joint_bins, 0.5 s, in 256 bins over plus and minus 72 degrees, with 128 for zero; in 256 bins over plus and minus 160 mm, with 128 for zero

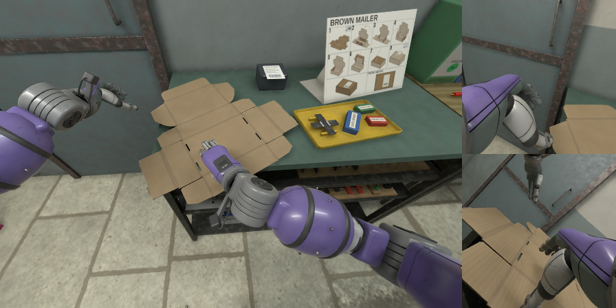R joints 50 29 -62 125 -14 -64 41, 463 17 32, 50 6 -86, 74 50 46, 96, tips 16 -13 123, 21 104 125, 4 106 125, -13 107 122. L joints 69 54 -43 98 28 -48 94, 662 271 133, 52 -48 -71, -77 -62 -14, 56, tips 15 -12 124, 21 -82 125, 4 -82 125, -12 -83 122. Torso joints 432. Base. Head -5 51. Camera 161 -6 459, 63 -5 -78, -8 -100 0

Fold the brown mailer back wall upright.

125 127 128 122 124 134 130 255 128 128 128 128 128 128 128 128 128 128 128 128 108 112 147 105 102 164 151 148 128 128 128 128 128 128 128 128 128 128 128 128 128 128 128 128 128 128
